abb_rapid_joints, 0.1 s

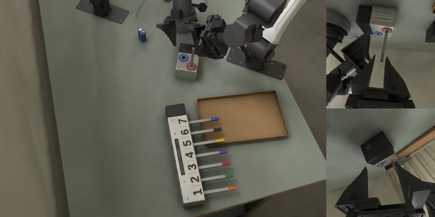R joints 90 6 114 40 130 86, 138 66 76, 65 25 -72, -5 96 29, 75. L joints 22 -42 137 53 42 -49, 190 136 144, 6 -82 -56, 100 8 0, 28. Camera 803 286 985, -41 -19 -89, -41 91 -1
T_ROB_R: MoveAbsJ [89.8,6.4,113.7,40.4,130.2,86.2], vmax, fine, tool0;
T_ROB_R: g_MoveTo 75.0;
T_ROB_L: MoveAbsJ [21.6,-42.5,137.3,52.6,42.0,-49.1], vmax, fine, tool0;
T_ROB_L: g_MoveTo 28.2;

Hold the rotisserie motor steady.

T_ROB_R: MoveAbsJ [91.0,9.5,111.7,40.4,131.5,84.4], vmax, fine, tool0;
T_ROB_L: MoveAbsJ [25.1,-43.3,139.3,48.8,45.4,-44.3], vmax, fine, tool0;
